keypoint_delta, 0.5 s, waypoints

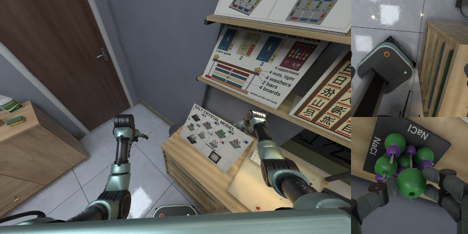R 457 715 488, 5 96 26, -98 0 21, 28, tips 0 -22 145, 12 23 147, -12 23 147. L -232 653 333, 0 100 0, 65 0 76, 126, tips 0 75 145, 12 -74 147, -12 -74 147. Base. Camera 1619, 0 76 65, 100 0 0

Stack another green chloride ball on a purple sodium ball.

R500516501486499502513499496t500506498i500495499m500495499 L501500501 B500501500
